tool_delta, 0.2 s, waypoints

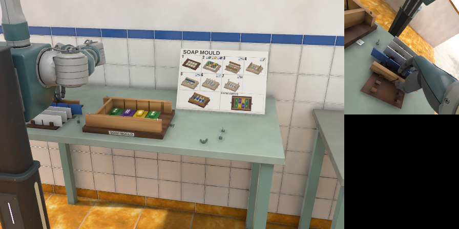R -539 598 1521, 0 100 1, -21 1 -98, 24, tips 15 28 125, 23 66 125, 7 67 126, -10 40 66, -21 39 60. Base. Camera 669, 0 42 91, 100 1 0

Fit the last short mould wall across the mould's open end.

R500500516499500499501t500499500i500500500m500500500r500500499l501500499 B500501500
